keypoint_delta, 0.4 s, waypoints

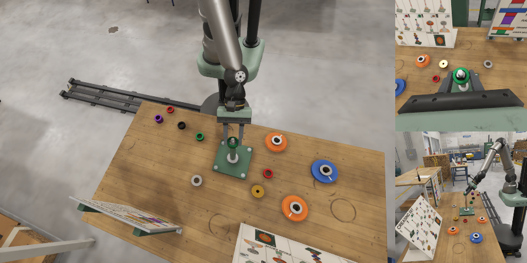R 22 640 262, -10 71 -70, -99 0 14, 38. Base. Camera 1632, -15 89 43, 99 16 0

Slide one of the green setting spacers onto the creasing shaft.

R500601500462499506537499495 B500500500
